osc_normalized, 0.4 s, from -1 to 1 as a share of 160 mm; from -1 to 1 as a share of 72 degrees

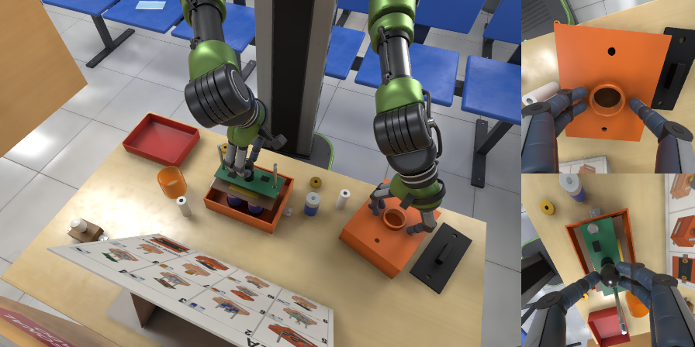R 507 34 147, 6 -2 -100, 95 -29 6, 22, tips 0 -20 143, 12 20 146, -12 20 146. L 515 361 75, 0 0 -100, 46 89 0, 59, tips 0 38 146, 12 -37 146, -12 -38 146. Base. Camera 888 181 693, -54 -17 -82, -28 96 -2

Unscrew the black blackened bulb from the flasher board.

[0.004, 0.004, 0.000, -0.002, -0.003, -0.614, 0.38, 0.000, -0.055, 0.011, 0.000, 0.042, 0.007, 0.000, 0.044, 0.004, 0.000, 0.000, 0.000, 0.000, 0.000, 0.000, 0.05, 0.000, 0.000, 0.000, 0.000, 0.001, 0.007, 0.000, 0.000, 0.000, 0.000, 0.000, 0.000]
